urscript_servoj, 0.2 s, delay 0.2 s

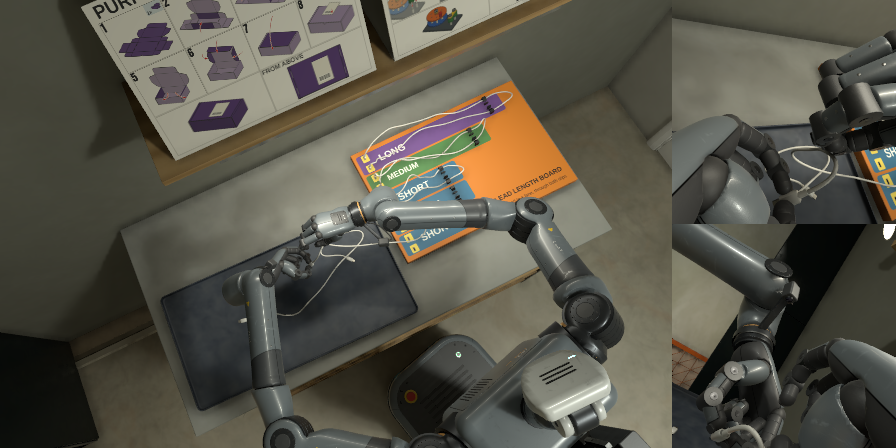R joints 54 35 -50 90 104 -24 -34, 637 110 187, 17 67 -72, 33 65 68, 13, tips 17 26 108, 26 67 109, 6 44 75, -13 40 67. L joints 61 58 -57 78 121 -68 29, 603 139 143, -59 -62 -52, -79 34 50, 0, tips 18 -35 108, 25 -55 109, 6 -45 63, -14 -43 56. Torso joints 649. Base. Camera 286 218 1508, 25 -14 -96, -63 -77 -5
servoj([0.9384, 0.6181, -0.8698, 1.5731, 1.8129, -0.4134, -0.5973]) # right
rq_move(220) # right
set_thumb([0.017, 0.026, 0.108]) # right
set_index([0.026, 0.067, 0.109]) # right
set_middle([0.006, 0.044, 0.075]) # right
set_ring([-0.013, 0.040, 0.067]) # right
servoj([1.0599, 1.0139, -0.9942, 1.3672, 2.1182, -1.1890, 0.5145]) # left
rq_move(255) # left
set_thumb([0.018, -0.035, 0.108]) # left
set_index([0.025, -0.055, 0.109]) # left
set_middle([0.006, -0.045, 0.063]) # left
set_ring([-0.014, -0.043, 0.056]) # left
set_torso([0.649])
set_base([0.000, 0.000, 0.0000])

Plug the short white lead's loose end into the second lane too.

servoj([1.0703, 0.3895, -0.8635, 1.2457, 1.8650, -0.4651, -0.6568]) # right
rq_move(221) # right
set_thumb([0.017, 0.027, 0.108]) # right
set_ring([-0.013, 0.040, 0.066]) # right
servoj([1.1181, 0.9383, -0.9837, 1.0483, 2.1517, -1.3485, 0.3334]) # left
rq_move(253) # left
set_thumb([0.020, -0.041, 0.104]) # left
set_index([0.025, -0.052, 0.108]) # left
set_ring([-0.013, -0.043, 0.056]) # left
set_base([0.000, 0.000, 0.0002])
